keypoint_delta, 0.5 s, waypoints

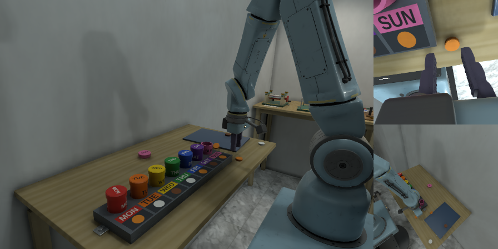R 168 287 729, 0 100 1, 57 0 82, 32. Base. Camera 343, 1 28 96, 100 -3 0

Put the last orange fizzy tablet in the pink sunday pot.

R522509499500500501500499501
